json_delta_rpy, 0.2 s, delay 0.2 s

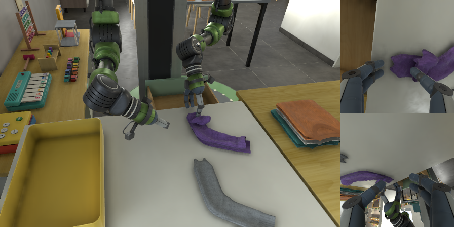R 538 -29 887, -54 34 -77, -53 -85 0, 51, tips 0 -34 146, 12 33 147, -12 33 147. L 382 127 815, 12 4 -99, 95 30 13, 56, tips 0 37 146, 12 -36 147, -12 -36 147. Base. Camera 1128 -34 1416, -76 7 -64, 5 100 4

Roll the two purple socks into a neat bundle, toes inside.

{"left": {"position": {"x": -0.5, "y": 0.1, "z": 0.3}, "rotation": {"roll": 0.1, "pitch": -0.2, "yaw": 0.0}}}
